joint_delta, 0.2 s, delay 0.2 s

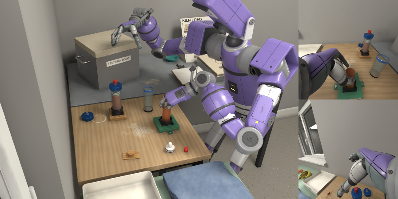R joints 36 63 39 124 -88 70 -135, 441 -302 361, 36 70 -62, 92 -17 35, 96, tips 15 -12 123, 21 106 124, 4 106 125, -13 107 122. L joints 74 21 -62 137 28 -90 89, 372 -98 120, -8 -53 -84, -99 15 0, 24, tips 15 -20 124, 15 -74 125, 7 -45 62, -10 -43 56. Torso joints 414. Base. Camera 1072 714 818, -50 -68 -53, -81 59 0

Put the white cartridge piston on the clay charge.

R499499500500500500500500 L514550548518508441550506t500505500i500496500m500501510r500502509
